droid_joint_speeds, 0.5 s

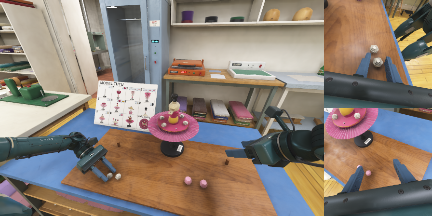R joints 124 53 -127 124 -102 31 34, 475 -117 212, 50 50 -71, 71 -71 0, 70. L joints 69 74 -103 79 -29 75 -121, 367 338 27, -14 -84 -53, -99 16 0, 33. Torso joints 393. Base. Camera 116 27 527, 83 27 -48, 30 -95 0

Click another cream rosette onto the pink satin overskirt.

[0.00, 0.00, 0.00, 0.00, 0.00, 0.00, 0.00, 0.36, 0.04, 0.03, 0.02, 0.04, -0.02, 0.02, 0.05, 1.00, 0.000, 0.000, 0.000, 0.000]
